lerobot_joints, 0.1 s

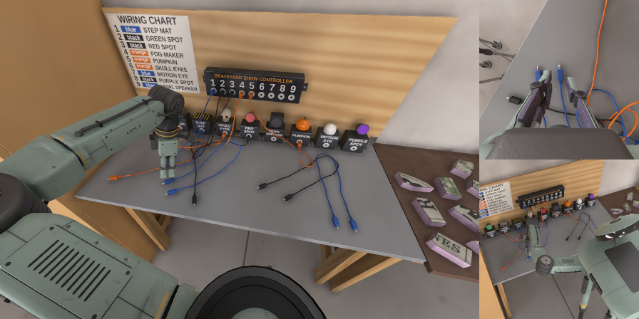R joints -87 105 92 102 -95 -97 -139, 600 342 72, -16 21 -97, 82 57 -1, 26. Torso joints 616. Base. Head 11 46. Camera 235 16 548, 69 13 -71, 19 -98 0
{"j1.pos": -86.7, "j2.pos": 105.3, "j3.pos": 91.6, "j4.pos": 101.7, "j5.pos": -95.0, "j6.pos": -97.2, "j7.pos": -138.9, "grip.pos": 22, "t1.pos": 616.5, "forward.pos": 0.0, "left.pos": 0.0, "turn_left.pos": 0.0, "pan.pos": 11.1, "tilt.pos": 45.5}

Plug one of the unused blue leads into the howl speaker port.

{"j1.pos": -86.4, "j2.pos": 105.0, "j3.pos": 92.1, "j4.pos": 101.6, "j5.pos": -94.7, "j6.pos": -97.1, "j7.pos": -140.0, "grip.pos": 22, "t1.pos": 616.4, "forward.pos": 0.2, "left.pos": 0.0, "turn_left.pos": 0.0, "pan.pos": 11.0, "tilt.pos": 45.6}
